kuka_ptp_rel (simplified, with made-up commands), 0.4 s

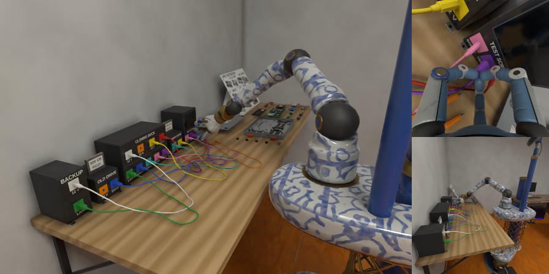R joints 63 62 43 92 1 -2 7, 668 -274 43, 77 -1 -63, 32 -86 40, 4, tips 0 -13 133, 7 4 131, -9 3 132. Torso joints 495. Base. Camera 41 841 494, 43 -83 -34, -89 -45 -4

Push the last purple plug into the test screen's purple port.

PTP_REL {A1 -1.68, A2 0.64, A3 -0.88, A4 -2.43, A5 0.82, A6 1.42, A7 0.79}
GRIP(0.0)
SET_thumb({thumb_x 0.0, thumb_y 1.6, thumb_z -0.6})
SET_index({index_x -2.8, index_y -1.7, index_z -2.3})
SET_middle({middle_x 2.9, middle_y -1.4, middle_z -1.6})
SET_base({forward -0.3, left 0.1, turn_left -0.04})
